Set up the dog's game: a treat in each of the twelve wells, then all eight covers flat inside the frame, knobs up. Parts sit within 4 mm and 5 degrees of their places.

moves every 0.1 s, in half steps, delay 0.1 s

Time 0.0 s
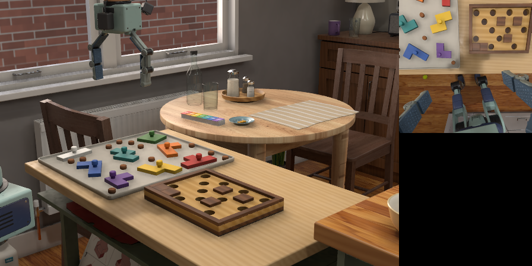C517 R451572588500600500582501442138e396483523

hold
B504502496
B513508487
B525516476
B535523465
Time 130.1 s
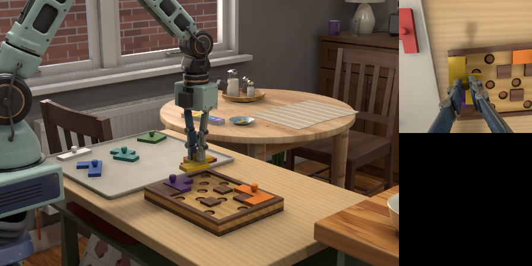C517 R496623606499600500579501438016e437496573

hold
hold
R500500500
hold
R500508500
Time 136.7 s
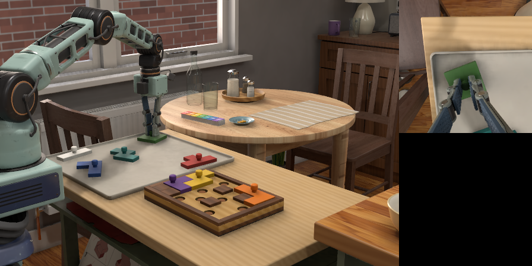C517 R458637710499600500582500442016e429544632

R532438413500506500500
R538436400500506500500
R541448397497508501500e518416427
R539470396497508501500
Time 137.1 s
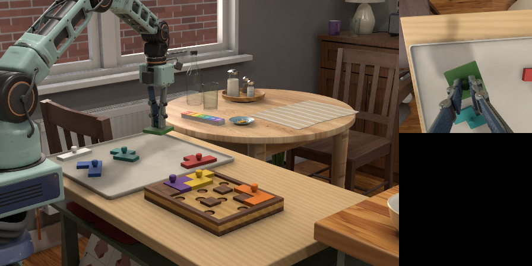C517 R465624691500600501579501438016e431523619

R538486398497506501500
R538496398497506501500
R540500399497506501500
R541500397499508502500
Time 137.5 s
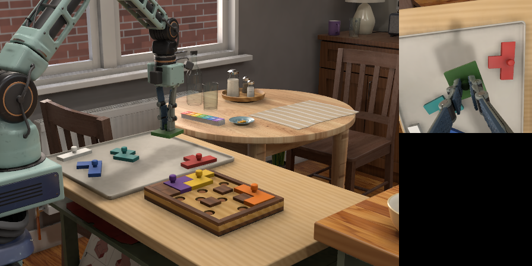C517 R474621669500600500575500434016e434510605

R538500398499508502500
R537500399499506502500
R538500400497506501500
R541500397498508499500
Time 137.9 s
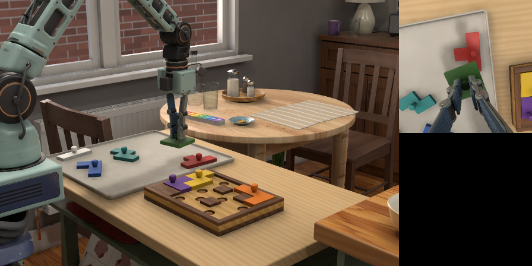C517 R482621647499600501572501430016e436502593

R539500396500508500500
R539498396499506502500
R538498400497506501500
R538500400498508499500
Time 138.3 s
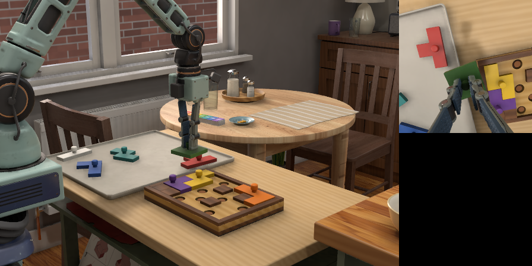C517 R491621624499600501568501427016e437498582

R538500398500508500500
R538500398500506500500
R540502399497506501500
R540500399497508501500
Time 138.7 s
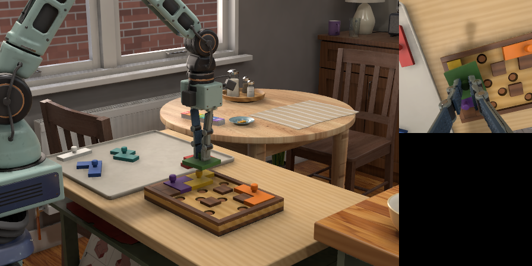C517 R500621602500600501564501423016e438496573

R540500399500508500500
R540500399500508500500
R540500399498506499500
R537504402498506499500
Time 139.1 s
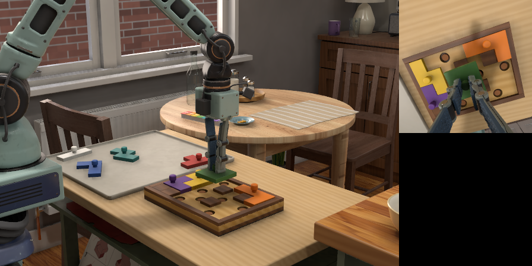C517 R508621580499600501559501419016e442496565

R533510409498506499500
R525514430498506499500
R518514456
R509508480
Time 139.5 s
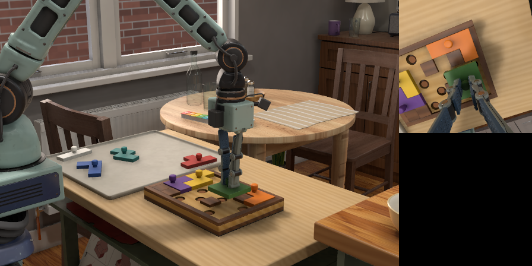C517 R515624562499600500556500417016e446499558

hold
hold
hold
R500514500
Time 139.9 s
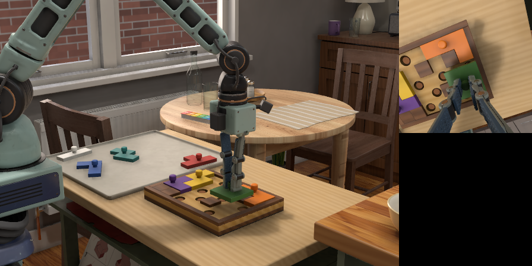C517 R516624561500600500556500417016e447499557

R500528500
R500528500
R499520502501500498500
R499518502
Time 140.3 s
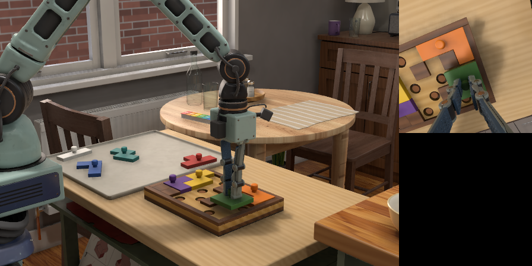C517 R516629561500600500556500417016e449501557

R500518500
R502516501
R502510501
R502506501
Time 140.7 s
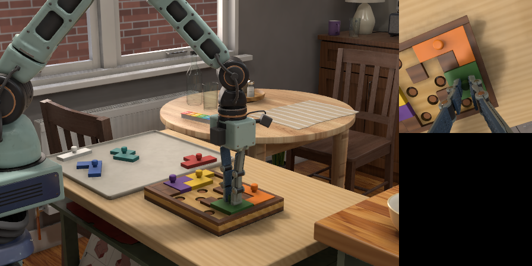C517 R516633561500600500556500417016e451503557

hold
hold
R500502500500500500510
R500502500500500500509
hold
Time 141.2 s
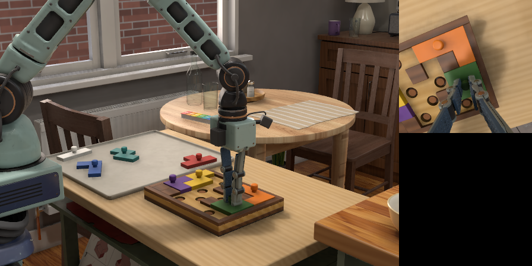C517 R516633561500600500556500417016e452503557

hold
R500492500
R500478500
R499466502
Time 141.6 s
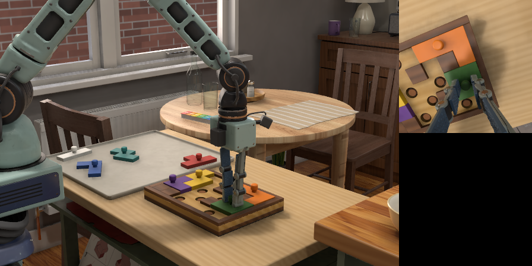C517 R516633561500600500556500417025e452503557

R495460504
R482468517500504500500
R459484535500508500500
R438496552500510500500
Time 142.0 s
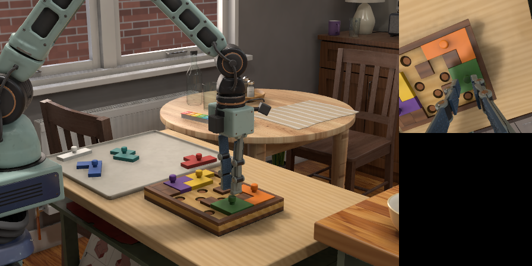C517 R514626563501600500555500416025e446499558

R425500565500512500500
R417500572502512501507
R415500573501512503500
R415500573501514503500
